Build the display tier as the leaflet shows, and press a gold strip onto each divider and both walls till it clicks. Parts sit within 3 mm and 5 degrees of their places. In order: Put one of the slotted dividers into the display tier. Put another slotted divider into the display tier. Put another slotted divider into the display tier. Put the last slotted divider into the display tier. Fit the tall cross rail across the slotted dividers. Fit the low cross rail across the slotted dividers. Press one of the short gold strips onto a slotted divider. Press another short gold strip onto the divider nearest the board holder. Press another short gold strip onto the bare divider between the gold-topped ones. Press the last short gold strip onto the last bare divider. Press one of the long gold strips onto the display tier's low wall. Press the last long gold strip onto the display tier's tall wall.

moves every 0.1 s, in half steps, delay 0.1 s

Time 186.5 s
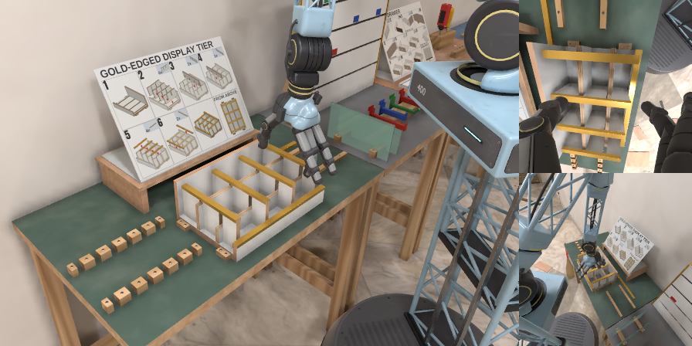C533 R524651507488599503573511432127t500423677i530625656m500573678r470625657e549470517

R505502630482498494500t500506499m500489500
R507500629482498492500t500507500m500489500
R504502624482498492500t500508500m500489500e484526520
R505512622482500494500t500509500m500489500e486542548
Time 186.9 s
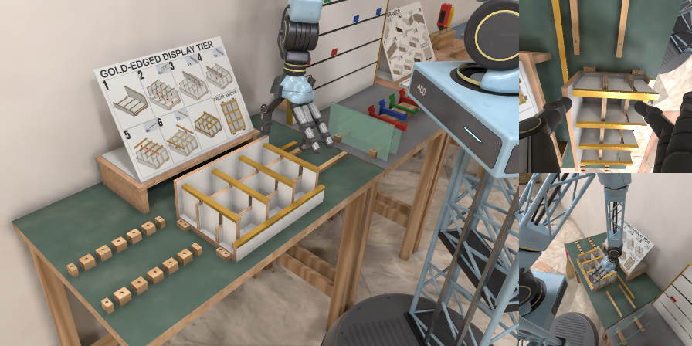C533 R525651534493599489575498433107t500430676i530625657m500560678r470625657e551470521

R508540615482500494500t500509500m500495500e478568568
R503568593482500494500t500509500m500496500e470588580
R501588555487498495500t500509500e471594574
R501590526t500509500e478584560
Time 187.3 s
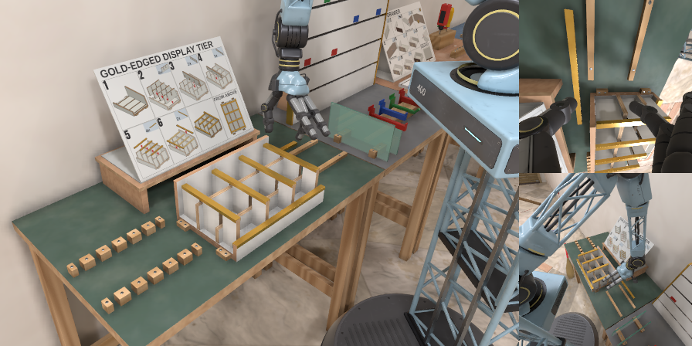C533 R526661555498597475574484435090t500439676i530625657m500552678r470625657e546484534

R501570506498500500500t500507500i500498502m500483499r500498502
R500544498t500498500i500499500m500499500r500499500
R499522496t500499500
Rt500502500i500501499r500501499
